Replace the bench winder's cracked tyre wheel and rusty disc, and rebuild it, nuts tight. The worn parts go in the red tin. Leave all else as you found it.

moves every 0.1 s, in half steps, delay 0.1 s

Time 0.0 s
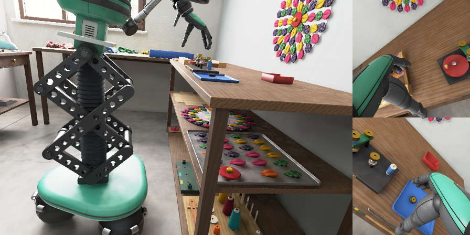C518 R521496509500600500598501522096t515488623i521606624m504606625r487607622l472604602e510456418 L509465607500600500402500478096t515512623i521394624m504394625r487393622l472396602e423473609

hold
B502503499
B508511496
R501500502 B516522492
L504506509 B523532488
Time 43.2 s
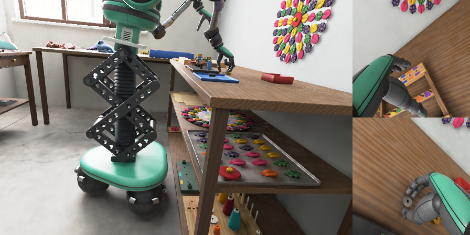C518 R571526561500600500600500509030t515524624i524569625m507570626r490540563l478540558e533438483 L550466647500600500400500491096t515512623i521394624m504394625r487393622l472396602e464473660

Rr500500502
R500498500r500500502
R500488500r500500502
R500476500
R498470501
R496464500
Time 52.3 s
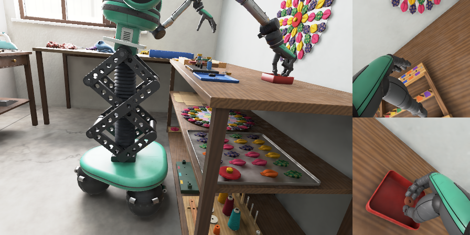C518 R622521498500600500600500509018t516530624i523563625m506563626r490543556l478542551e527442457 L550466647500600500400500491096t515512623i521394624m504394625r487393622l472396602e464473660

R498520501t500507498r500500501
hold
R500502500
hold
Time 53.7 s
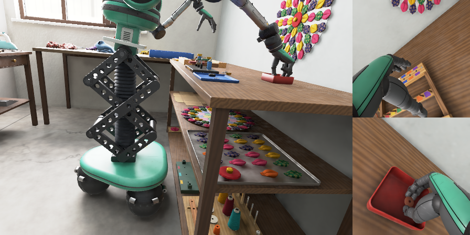C518 R622524498500600500600500509018t515530624i523562625m506563626r490543557l478542551e528444458 L550466647500600500400500491096t515512623i521394624m504394625r487393622l472396602e464473660

Rt500499500i500501500m500501500
Rt500499500
Rt500498500i500502500m500502500
Rt500498500i500503500m500503500
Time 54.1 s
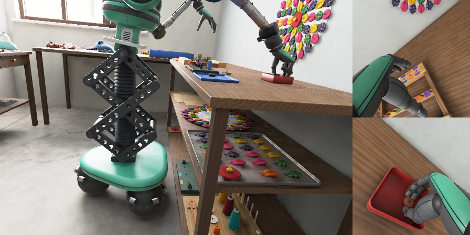C518 R622524498500600500600500509021t515528625i524564626m506564626r490543557l478542551e528444458 L550466647500600500400500491096t515512623i521394624m504394625r487393622l472396602e464473660

hold
Rm500502500r500499502l500499501
Ri500501500r500497504l501498505
Rr500498506l500499504
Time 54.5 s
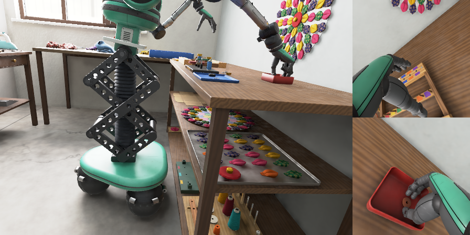C518 R622524498500600500600500509025t515526624i524566626m506567626r490542558l478541552e528444457 L550466647500600500400500491096t515512623i521394624m504394625r487393622l472396602e464473660

R499498498m500500499r500499504l500499503
R499486498r500500502l500500502
R500474500r500500502
R498462501l500500502e498476494
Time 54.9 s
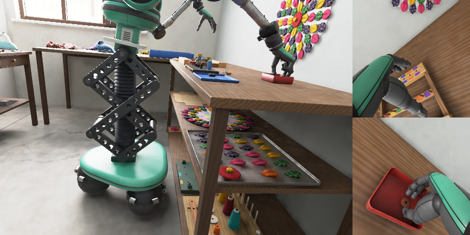C518 R622522498500600500600500509026t515526624i524567626m506567625r490540562l478540556e528443457 L550466647500600500400500491096t515512623i521394624m504394625r487393622l472396602e464473660

R494454501r500500502e495468489
R469444498r500500502l500500502
R441444495r500500502
R433462492l501500501
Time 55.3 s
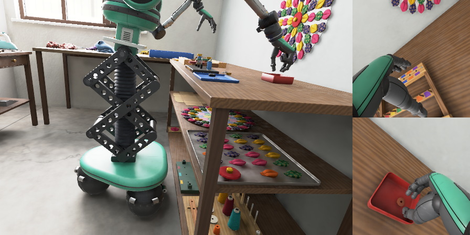C518 R617512498500600500600500509026t515526624i524567626m506567625r490540565l478540558e526437453 L550466647500600500400500491096t515512623i521394624m504394625r487393622l472396602e464473660

R436488493
R462500497l501499501
hold
hold
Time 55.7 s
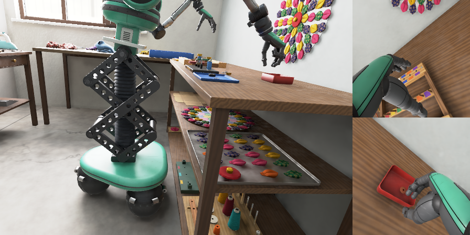C518 R607509496500600500600500509026t515526624i524567626m506567625r490540566l479539559e519433443 L550465647500600500400500491096t515512623i521394624m504394625r487393622l472396602e464473660

hold
Ri500501500
Rt500496501i500506501m499497498
Rt500484502i498519502m499484486
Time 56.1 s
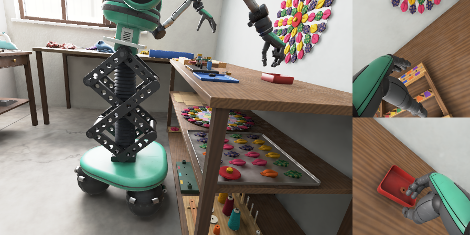C518 R607509496500600500600500509026t515526625i524567626m506567625r490540566l479539560e519433443 L550466647500600500400500491096t515512623i521394624m504394625r487393622l472396602e464473660

Rt500471501i496530501m499476467
Rt500467498i492531497m500481457
Rt500476496m501493466
Rm501499485
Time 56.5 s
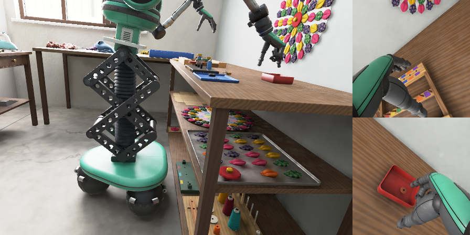C518 R607509496500600500600500509061t515496625i518601626m505543586r490540566l479539560e519433443 L550466647500600500400500491096t515512623i521394624m504394625r487393622l472396602e464473660

Rm501500495
Rm500500497
hold
hold
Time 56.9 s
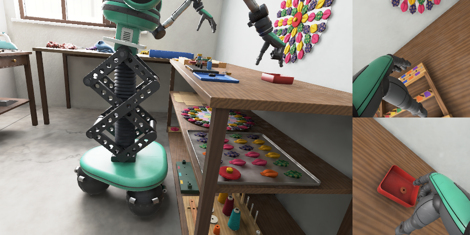C518 R607509496500600500600500509071t515488623i515605624m506543575r490540566l479539560e519433443 L550466647500600500400500491096t515512623i521394624m504394625r487393622l472396602e464473660

hold
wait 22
R472498490500492500500t500509502i499496501
R444498481499484498500t500515502i499491502e462492453
R419496470499484498500t500515499i500489501e445490439
